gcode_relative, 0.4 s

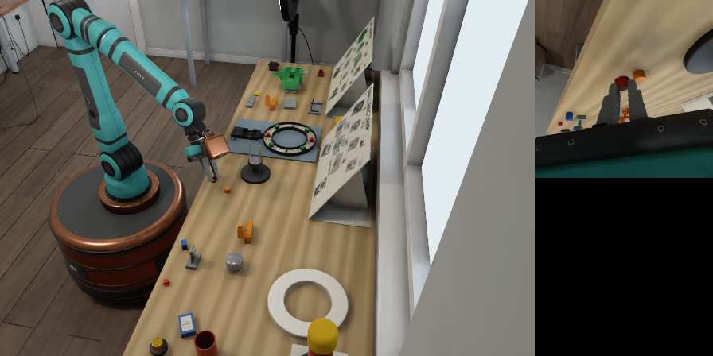R 432 -422 50, 24 -50 -83, 90 43 0, 13. Camera 426 -1578 1029, 12 75 -65, 99 -16 0

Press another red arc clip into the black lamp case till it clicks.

G91 G1 X2.3 Y2.6 Z1.0 A0.2 B0.3 C-0.4 S0.0
